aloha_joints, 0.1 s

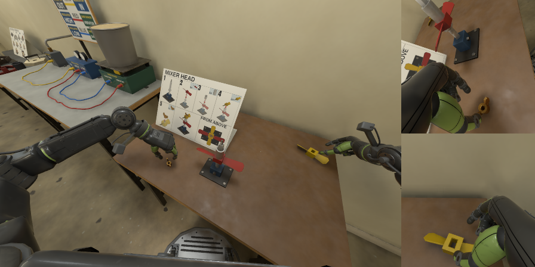R joints -12 65 19 103 -128 55 -116, 475 -509 68, 37 35 -86, 68 -73 0, 33, tips 15 13 124, 15 80 125, 6 43 74, -10 40 66, -22 39 60. L joints 60 57 -63 112 99 -67 -42, 397 157 62, 1 0 -100, -2 100 0, 24, tips 15 -20 124, 15 -74 125, 6 -44 74, -10 -40 66, -22 -39 60. Torso joints 359. Base. Camera 101 3 527, 68 4 -73, 6 -100 0
[1.044, 0.995, -1.108, 1.953, 1.732, -1.175, -0.739, 0.25, 0.015, -0.020, 0.124, 0.015, -0.074, 0.125, 0.006, -0.044, 0.074, -0.010, -0.040, 0.066, -0.022, -0.039, 0.060, -0.214, 1.130, 0.331, 1.790, -2.226, 0.968, -2.017, 0.35, 0.015, 0.013, 0.124, 0.015, 0.080, 0.125, 0.006, 0.043, 0.074, -0.010, 0.040, 0.066, -0.022, 0.039, 0.060, 0.359, 0.000, 0.000, 0.000]

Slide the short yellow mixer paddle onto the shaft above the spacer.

[1.044, 0.995, -1.108, 1.953, 1.732, -1.175, -0.739, 0.25, 0.015, -0.020, 0.124, 0.015, -0.074, 0.125, 0.006, -0.044, 0.075, -0.010, -0.040, 0.067, -0.021, -0.039, 0.060, -0.210, 1.122, 0.312, 1.789, -2.241, 0.957, -2.010, 0.35, 0.015, 0.013, 0.124, 0.015, 0.081, 0.125, 0.006, 0.043, 0.075, -0.010, 0.040, 0.066, -0.022, 0.039, 0.060, 0.359, 0.000, 0.000, 0.001]
